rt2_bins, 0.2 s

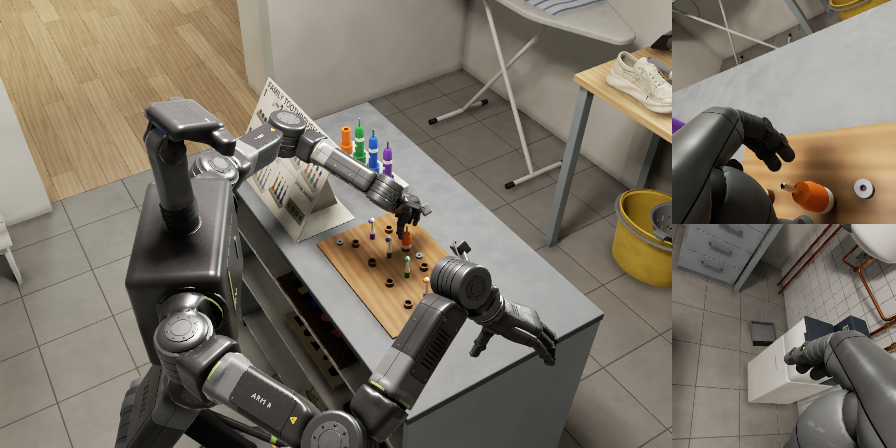R 559 -235 389, 0 0 -100, 100 0 0, 96, tips 15 -12 123, 21 106 124, 4 106 125, -13 107 122, -28 104 102. L 469 401 87, 0 0 -100, -55 -84 0, 48, tips 15 -15 125, 24 -78 125, 6 -78 126, -10 -40 66, -21 -39 60. Base. Camera 255 -985 1398, 1 73 -68, 100 -4 -3

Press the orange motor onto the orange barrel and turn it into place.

0 128 128 128 128 128 128 0 128 128 128 128 128 128 128 128 128 128 128 128 128 128 128 128 128 112 128 128 128 151 128 126 128 128 130 128 128 131 128 128 128 128 128 128 128 128 128 128
